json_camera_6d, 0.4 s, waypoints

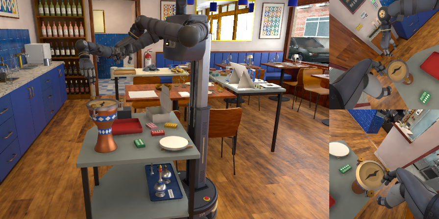R -423 -161 1449, -1 95 30, 47 27 -84, 40, tips 15 19 124, 24 74 125, 6 74 125, -10 40 66, -22 39 60. L -218 -259 1346, 0 95 30, 100 0 -1, 40, tips 15 -19 124, 24 -74 125, 6 -74 125, -10 -40 66, -22 -39 60. Base. Camera 666, 0 -95 -30
{"right": {"position": [-0.423, -0.161, 1.449], "rotation": [0.882, -0.135, 0.450, 0.470, 0.268, -0.841], "gripper": 0.040, "thumb": [0.015, 0.019, 0.124], "index": [0.024, 0.074, 0.125], "middle": [0.006, 0.074, 0.125], "ring": [-0.010, 0.040, 0.066], "little": [-0.022, 0.039, 0.060]}, "left": {"position": [-0.218, -0.259, 1.346], "rotation": [0.007, -0.297, 0.955, 1.000, 0.004, -0.006], "gripper": 0.040, "thumb": [0.015, -0.019, 0.124], "index": [0.024, -0.074, 0.125], "middle": [0.006, -0.074, 0.125], "ring": [-0.010, -0.040, 0.066], "little": [-0.022, -0.039, 0.060]}, "base": [0.000, 0.000, 0.000]}

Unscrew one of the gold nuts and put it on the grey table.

{"right": {"position": [-0.422, -0.149, 1.452], "rotation": [0.882, -0.135, 0.451, 0.470, 0.268, -0.841], "gripper": 0.033, "thumb": [0.015, 0.021, 0.124], "index": [0.024, 0.072, 0.125], "middle": [0.006, 0.073, 0.125], "ring": [-0.010, 0.040, 0.065], "little": [-0.021, 0.039, 0.059]}, "left": {"position": [-0.225, -0.223, 1.363], "rotation": [0.298, -0.285, 0.911, 0.955, 0.095, -0.282], "gripper": 0.033, "thumb": [0.015, -0.021, 0.124], "index": [0.024, -0.072, 0.125], "middle": [0.007, -0.072, 0.125], "ring": [-0.010, -0.040, 0.065], "little": [-0.021, -0.039, 0.059]}, "base": [0.000, 0.000, 0.000]}
